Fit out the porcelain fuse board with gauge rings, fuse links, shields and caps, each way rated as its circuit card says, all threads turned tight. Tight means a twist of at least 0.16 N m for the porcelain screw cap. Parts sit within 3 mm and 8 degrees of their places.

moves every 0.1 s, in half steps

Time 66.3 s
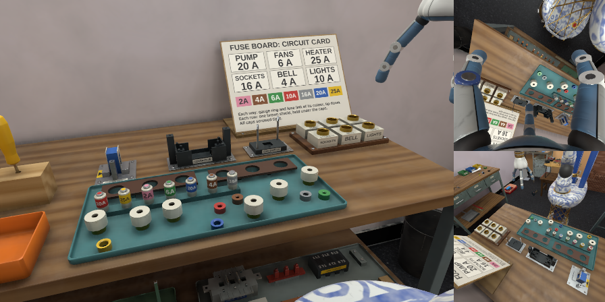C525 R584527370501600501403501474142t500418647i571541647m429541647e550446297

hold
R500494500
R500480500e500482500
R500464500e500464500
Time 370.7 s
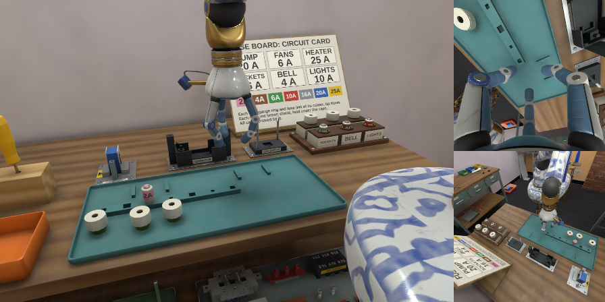C525 R501560401500600500567500575048t500468646i528516646m472516647e529451339

R424504417500460500500
R424506419498460500500e481506459
R425512421498454500500
R425520423498444500500
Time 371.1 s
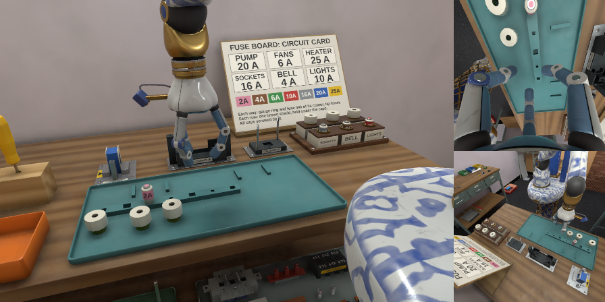C525 R483562382501600500537500593048t500468646i528516646m472516647e525452330

R438528436500440502500
R455532453500440502500
R473534471498450502500
R487530489498466502500
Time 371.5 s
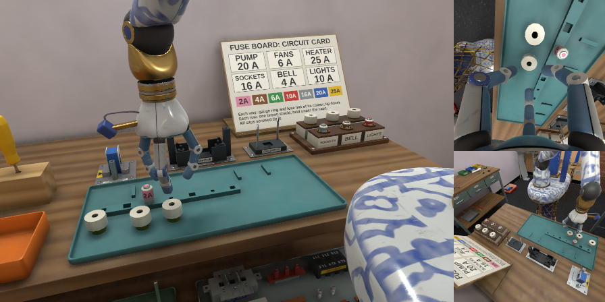C525 R473568372501600501500499600048t500468646i528516646m472516647e521456329

R497520497500482502500
R502512500
hold
R500502502
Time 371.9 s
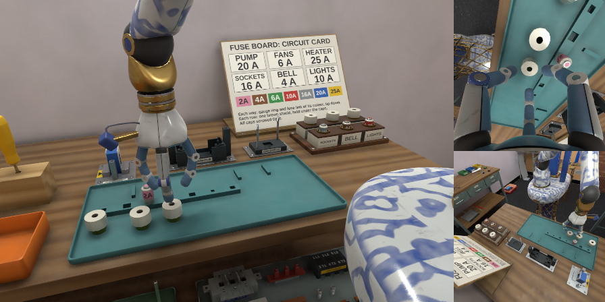C525 R472572371500600501488500599048t500468646i528516646m472516647e520457330

hold
hold
hold
R500518500
R498536500
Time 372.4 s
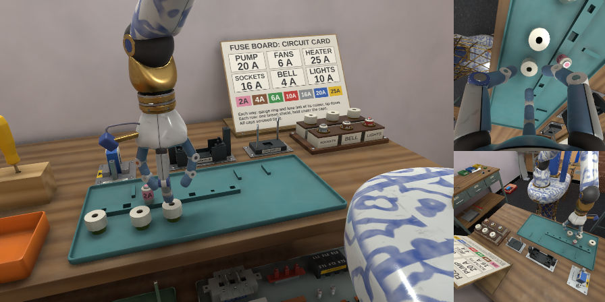C525 R472573371500600501489499599048t500468646i528516646m472516647e520458330

R498542500
R500536500t500502500i498499500m502499500
R502526498t500504500i496498500m504498500
R500520498t500504500
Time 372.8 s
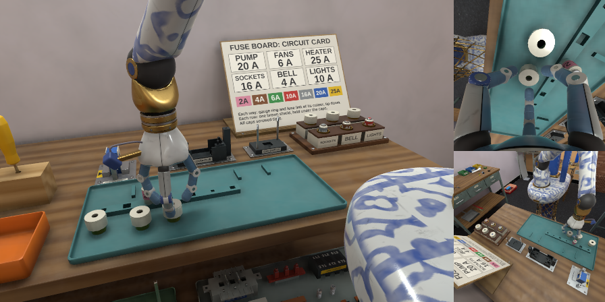C525 R472581371500600500488500599045t500470646i527515646m474515646e517462332

Rt500504500i496498500m504498500
Rt500504500i496498500m504498500
Rt500504500i496498500m504498500
Rt500504500i496498500m504498500
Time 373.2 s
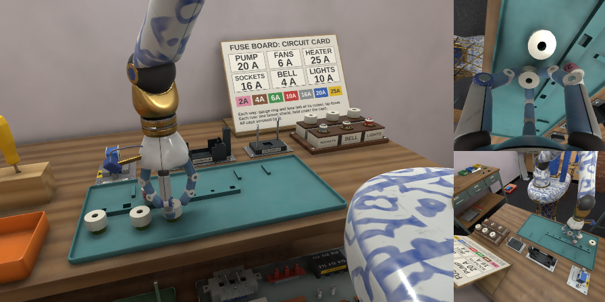C525 R472582371500600501489499599035t500475647i522512647m478513647e517462332

Rt500499500i496498500m500500499
R500496502t500504499i495497498m506496498
R502488502498498500500t500512495i486492493m515491493
R502466502500492500500t500515494i483491491m519489491
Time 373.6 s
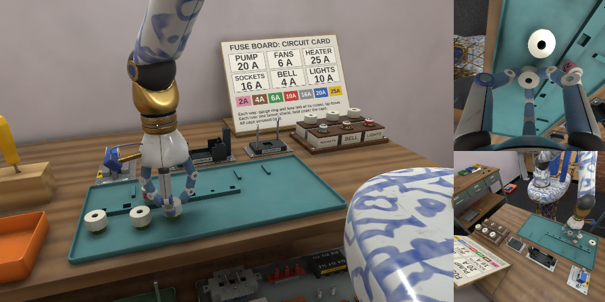C525 R472581371500600500488500599033t500475647i520511646m478512646e517462332

R507444503500482500500
R519424512500466500500
R539414526500452500500t500514494i483491491m518489491
R560422540500446500500t500516493i481489490m520488489
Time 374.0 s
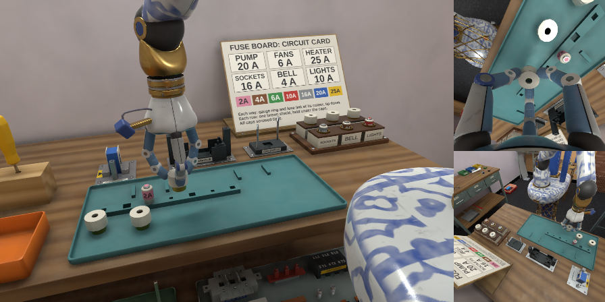C525 R476567374500600500466500594032t500476646i520511646m479512646e525452333

R577436550500448500500t500518492i479488488m522486488
R587456558500452498500t500519491i478488487m523486486
R592470561500456498500m523486487e551470525
R594484563500462498500e546478524
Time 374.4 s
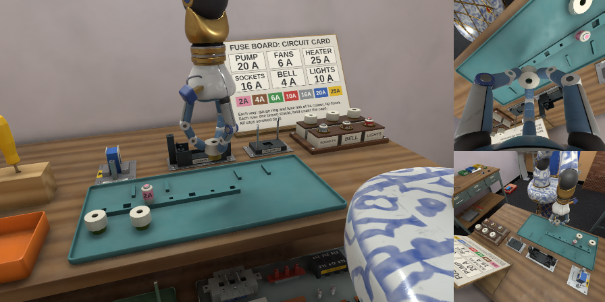C525 R493557385500600500436500577031t500476646i520511646m479512646e538443338

R594490563500466500500
R597496564500466500500
R595498565500464500500
R594500563502462498500
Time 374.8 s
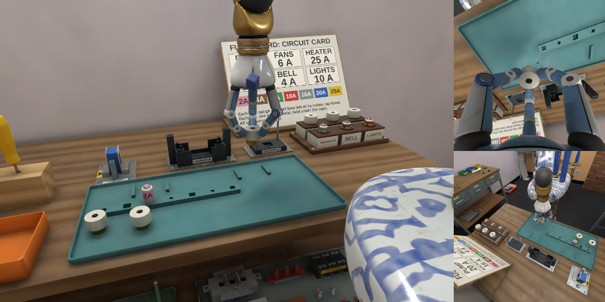C525 R516556400499600500416500555031t500476646i520511646m479512646e548440345

R595498565502462498500
R597498564500462500500
R594498563500462500500
R596500562502462500500
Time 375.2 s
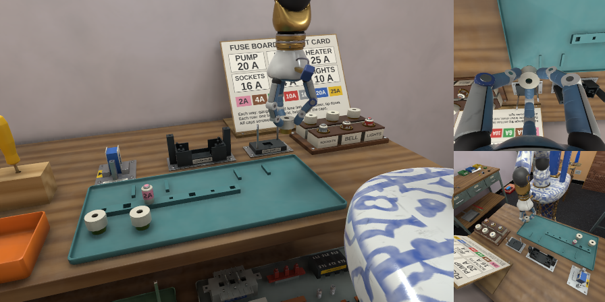C525 R536555413500600500405500530031t500476646i520511646m479512646e557440352

R594500563502462500500
R597498564500462500500
R597498564500462500500
R597498564502462500500
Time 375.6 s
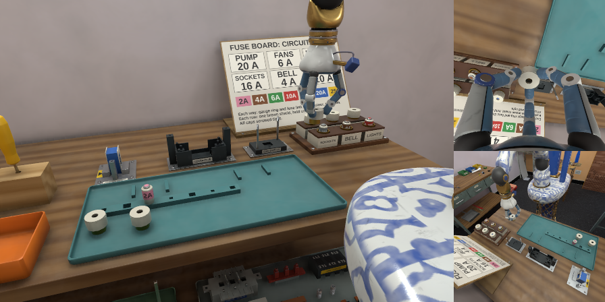C525 R556555426499600500400499502031t500476646i520511646m479512646e566442361

R594500563502462500500
R594500563502466500500
R596500562502468500500e537526539
R594500563502472500500e538528541
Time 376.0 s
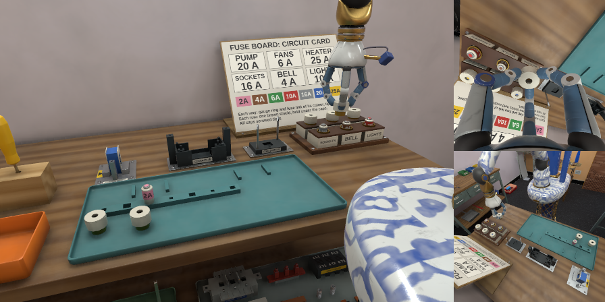C525 R576555439500600500403500478031t500476646i520511646m479512646e576447369

R594502563502472500500
R596506562502470500500
R594510563502466500500i479487488
R582516555502460500500
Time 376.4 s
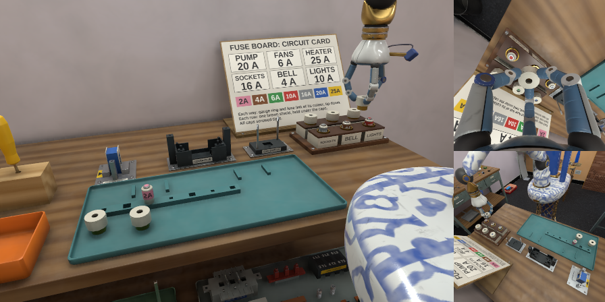C525 R596557452500600499410499456031t500476646i520511646m480512646e586455378

R567520544502456500500
R541522526502464500500
R517522511502476500500
R503516503502488500500
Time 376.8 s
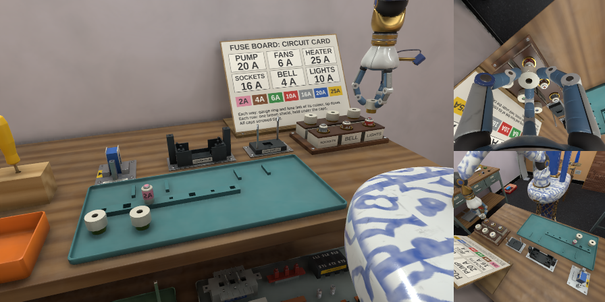C525 R604562456500600500423499436031t500476646i520511646m480512646e593463384

R500510500t500516493i482489490m519487489
Rt500513495i485491493m515489492
hold
hold
Rm516490492
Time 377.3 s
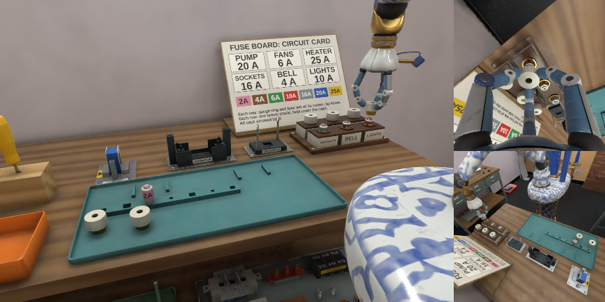C525 R603563456500600500423500436031t500476646i520511646m479512646e593463384

hold
hold
R500514500
R498528500
R498534498
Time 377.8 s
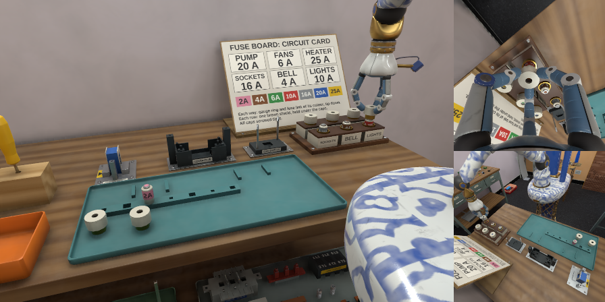C525 R603567456500600500423500436031t500476646i520511646m479512646e593464385

R498528500
R500522500
R500518500
hold
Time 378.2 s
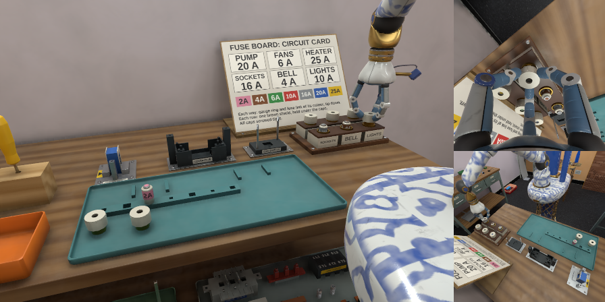C525 R603571456500600500423500436031t500476646i520511646m480512646e593467386

hold
R500502500500544500500t500516493i481489490m519487490
R500502500500590500500t500518492i479487488m521486488
R500504500500612500500t500519491i478487487m522485487e467506507
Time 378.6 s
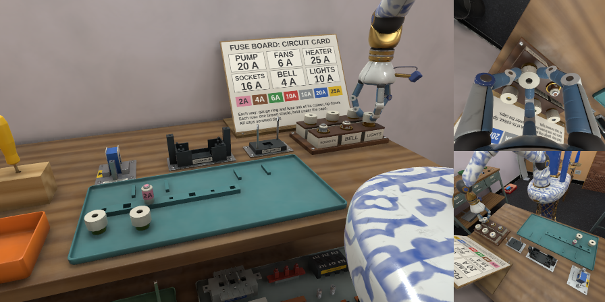C525 R603571456500600500408500461031t500476646i520511646m480512646e591466386

R500504500498616500500
R500504500498616500500
R500504500498614500500
R500504498498614500500
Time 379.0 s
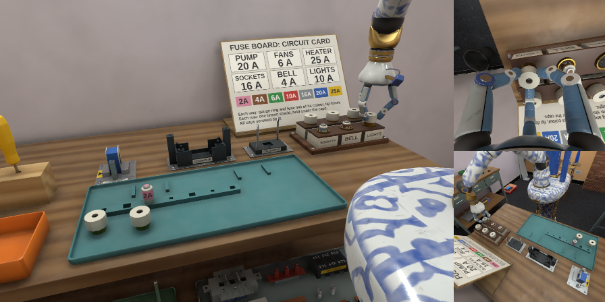C525 R603571456500600500414500550031t500477646i520510646m480512646e585468387

R500504498498614500500
R500504498498614500500e466512506
R500504498498616500500m521484487
R500504498498616500500
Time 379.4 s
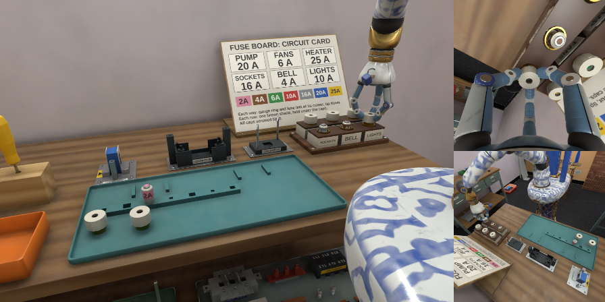C525 R603571457500600500478500597031t500477646i520511646m480512646e579469388

R500504498498614500500
R500504498498614500500
R500506498498614500500
R499506496498614500500
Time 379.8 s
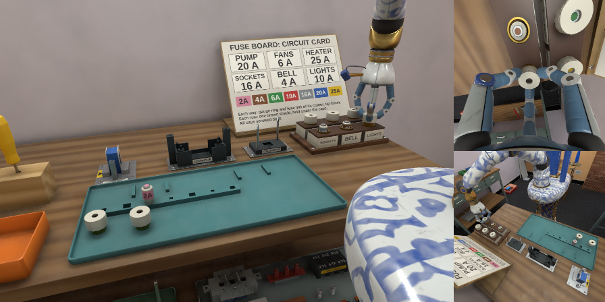C525 R604571457500600501555499583031t500477646i520511646m480512646e574472389

R497506497498614500500e470518505
R497506497498616500500i477488487m520484488
R497506497496616501500
R499506496496614501500
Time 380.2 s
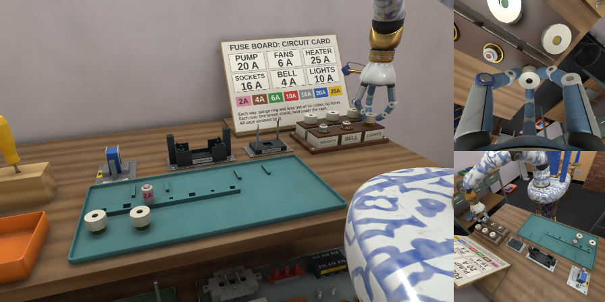C525 R604571457500600501599500516031t500477646i520511646m480512646e569475390

R497506497498614500500
R497506497498616498500e472524504
R497506497496616499500t500514494i482491491m515488492
R497506497496614501500t500505498i494497498m505496498
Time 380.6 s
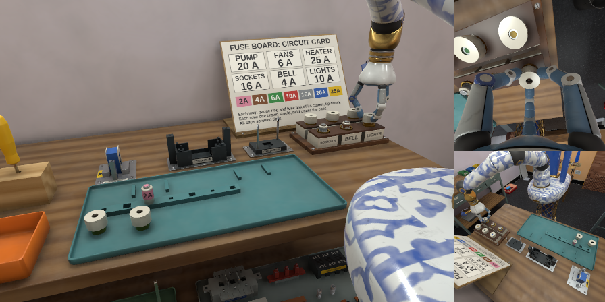C525 R604571457501600500585500447031t500477646i521511646m480512646e564479391

R497506497498606500500t500499500i500501500m499500500
R498506498498570500500t500499500i501501500m499501500
R498506498498528500500t500499500m498501500
Rt500498500i500501500m498501500
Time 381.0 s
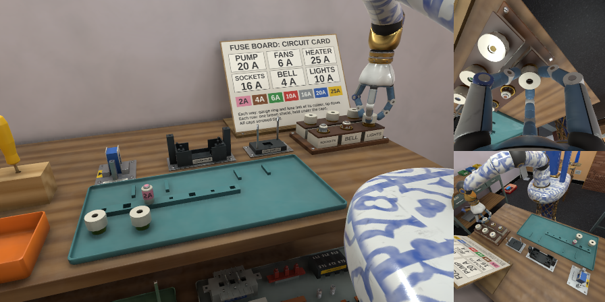C525 R603571457500600500548500412036t500474646i524512646m479514646e563481391

Rt500496500i502502500m496501500
Rm497501500
R500500500500480500500t500499500i501502500
R500500500502436500500i501502500m499501500
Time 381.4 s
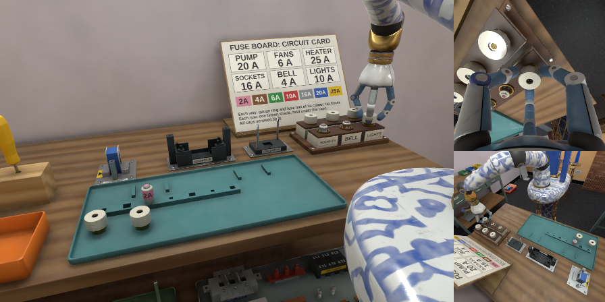C525 R603572456500600500558500418041t500471646i525514646m476515646e563481391

R500498500502402502500t500499500m498501500e510486498
R500498500502388502500i501501500
R500498500502388502500
R502500500502386500500t500499501m499500501
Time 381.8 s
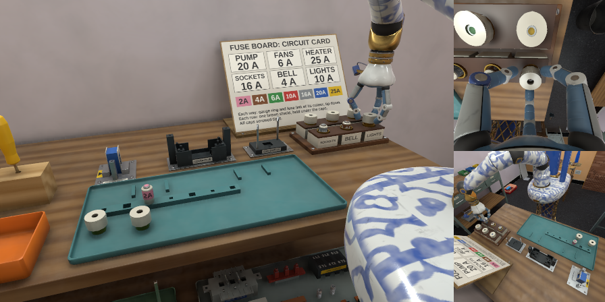C525 R603572456500600500597500474044t500470646i526515646m474515646e566478390

R500498500502388500500
R500498500502388502500e520486498
R500498500502386502500
R500500500502386500500
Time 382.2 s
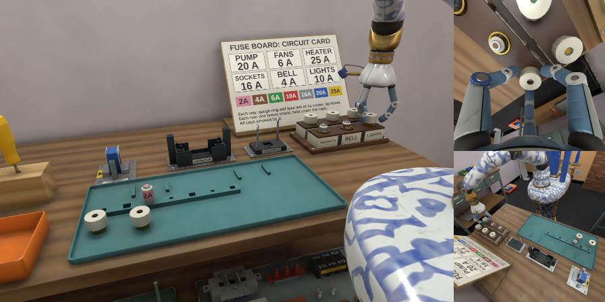C525 R603572456500600501579500562045t500469647i526515646m474515647e570474390

R500498500500386500500
R500498500500386500500
R500498500502386502500
R500498500502386502500
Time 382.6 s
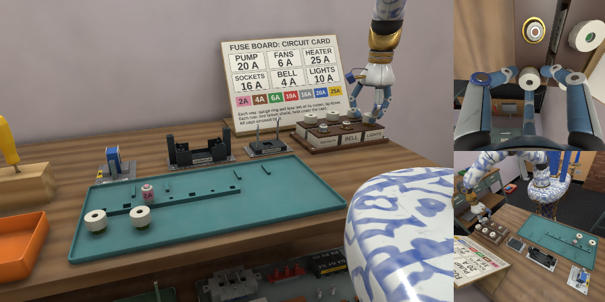C525 R603572456500600501508499600045t500469647i526515646m474515647e576471389

R502498500502386500500e522490497
R500498502500388500500
R500500500500388500500
R500500500502388500500
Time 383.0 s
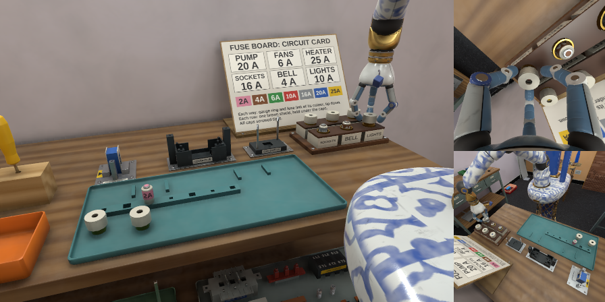C525 R603572456500600500433500574045t500469647i526515646m474515647e581469388

R500498500502386500500
R500498500500386500500
R502498502500388500500
R500498500502386500500e524496499
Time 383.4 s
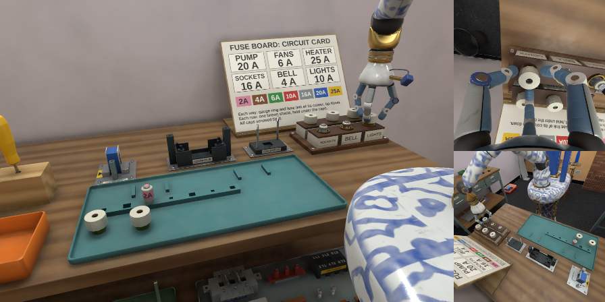C525 R603572456500600500400500501045t500470647i526515646m474515647e587468387

R500498500502388500500t500506500i496498501m505497500
R500500500500386500500
R502500500500408500500t500506500i496498500m505497500
R500498500500450500500t500506500i495497500m505497500
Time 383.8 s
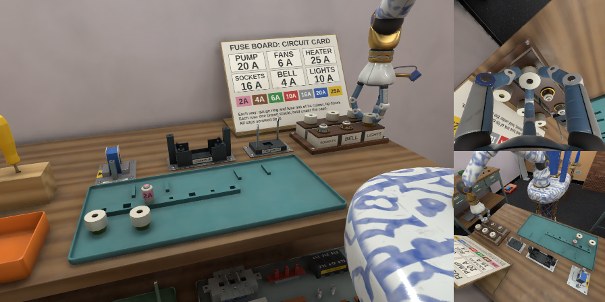C525 R603572456500600500423500436035t500475647i523513647m477513647e593467386

Rt500506500i495497500m501500500
Rt500504498i496498498m505498498
Rt500511495i487492493m514493493
R500500498500522502500t500517491i479488488m523487488
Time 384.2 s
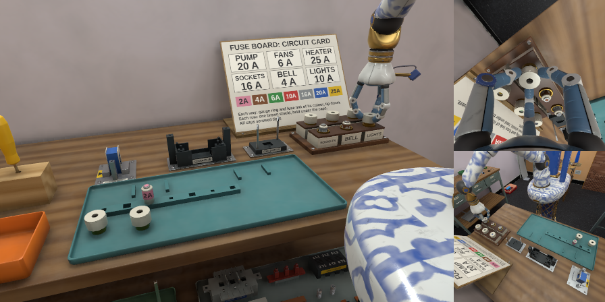C525 R603572456500600500424500435032t500476647i521512647m479512647e593467386

R500500498500564502500t500515493i482489491m519490491
R500500498500598500500i483491491m517490491
R498500498498610500500t500516493i480490490m519488490e464504506
R498500498498614500500t500518492i478489488m521486488
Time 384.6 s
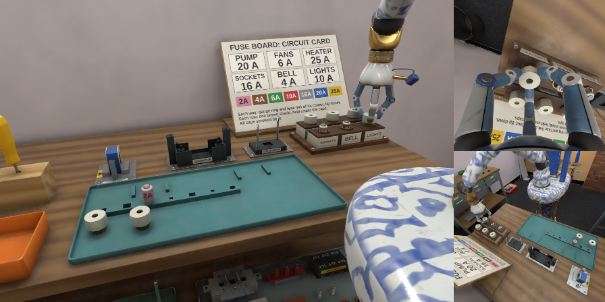C525 R603572456500600500400500498031t500477647i521511646m480512646e589467387

R498500498498614500500t500520490i476488486m523485486
R498500498498614500500
R498500498498614500500i476488487
R498500498498614500500m524486486
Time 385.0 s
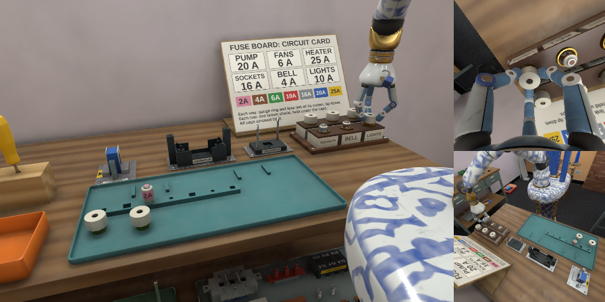C525 R604572456500600500430500572031t500477646i520512646m479511646e583468388

R498502498498614500500
R498502498498614500500e466514506
R498502498498614500500
R498502498498614498500
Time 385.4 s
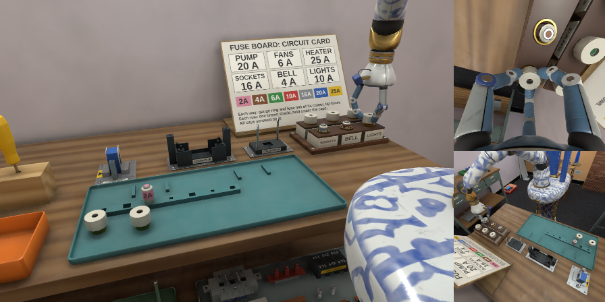C525 R604572456500600500495500600031t500477646i520512646m479512646e577471389

R498502498498614500500
R498502498498612500500
R498502498498614500500
R498504498498614500500
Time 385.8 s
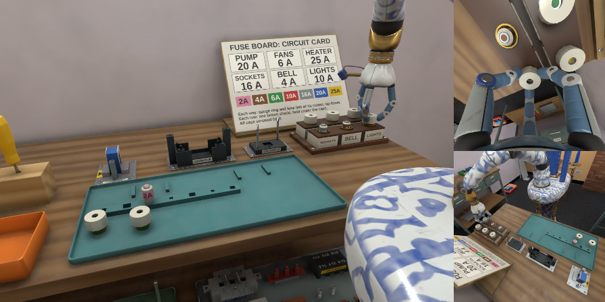C525 R603572456500600500577500564031t500478646i520512646m480512646e572473389

R500504498498614500500e473522506
R500504498498612500500
R500504498496614499500t500519491m523484486
R500504498496614501500
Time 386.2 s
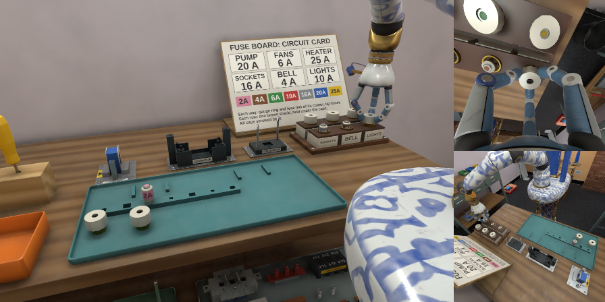C525 R603572457500600500599500488031t500478646i521512646m480512646e567477390

R500504498498614500500
R500504498498614500500t500511496i486493494m513491494
R500504498498614498500t500501500i498499500m501499500e479524505
R499504496498594498500t500499500i501500500m499501500
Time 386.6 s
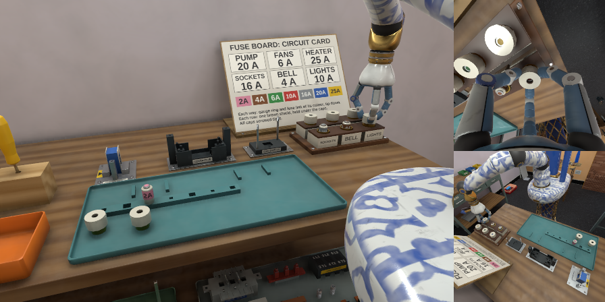C525 R603572457500600501559500419033t500476647i523512647m480513646e563481391

R500506498498550500500t500499499i501501500
Rt500499500i501502500m498501500
Rt500498500m497501500
Rt500495500i503503500m495502500
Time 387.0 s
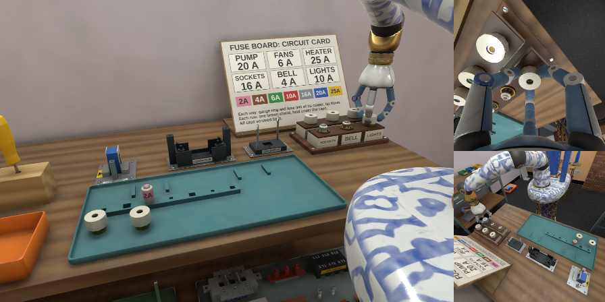C525 R603572457500600500548500412037t500474647i524513647m478514646e562482391

Rt500494500i503503500
Rt500496500i502502500
R500498498500480500500m498501500
R500498498502436500500
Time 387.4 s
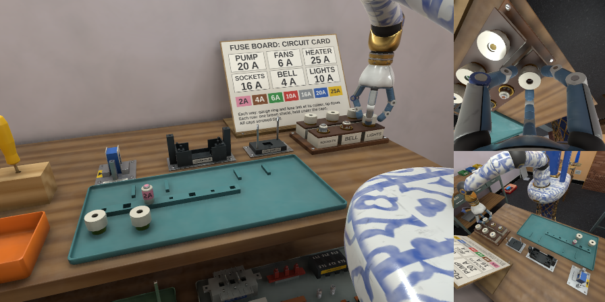C525 R603572456500600500557500418045t500469647i527515647m474515646e562482391

R500498500502402500500
R502500502502388500500
R502498502502386502500e516486498
R500498500502386502500
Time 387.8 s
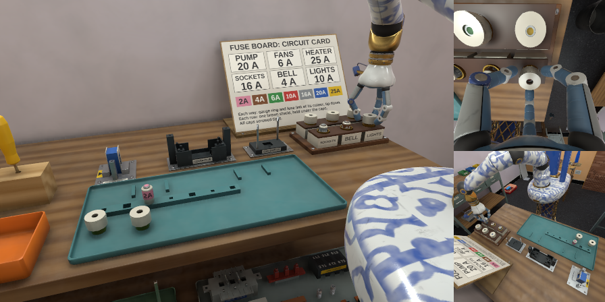C525 R603572456500600500599500485046t500469647i527515647m474516646e566478391

R498498498502386502500
R500498500502386500500
R502500500500388500500
R500498502500388500500
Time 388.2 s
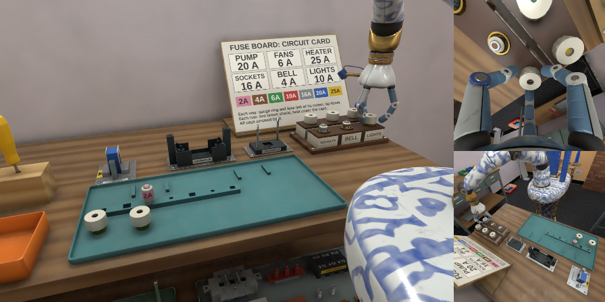C525 R603572456500600500579500562046t500469647i527515647m474516646e570475390

R500498500502386502500
R500498500502386502500e521486495
R500500500502388500500
R498498500502386500500
